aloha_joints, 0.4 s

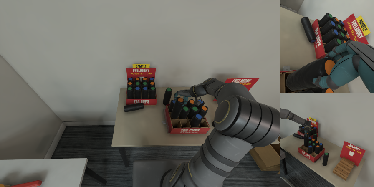R joints 43 18 18 105 39 52 -94, 470 -96 1003, 0 0 -100, 71 70 0, 36, tips 14 15 104, 18 63 105, 4 64 105. Torso joints 567. Base. Camera 20 157 1541, 70 -2 -71, -2 -100 0
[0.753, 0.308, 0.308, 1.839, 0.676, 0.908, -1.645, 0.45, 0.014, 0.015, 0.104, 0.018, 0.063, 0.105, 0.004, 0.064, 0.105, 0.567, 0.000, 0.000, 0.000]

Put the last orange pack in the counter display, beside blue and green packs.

[0.753, 0.343, 0.309, 1.845, 0.683, 0.875, -1.672, 0.26, 0.015, 0.034, 0.100, 0.017, 0.050, 0.102, 0.004, 0.057, 0.104, 0.567, 0.000, 0.000, 0.000]
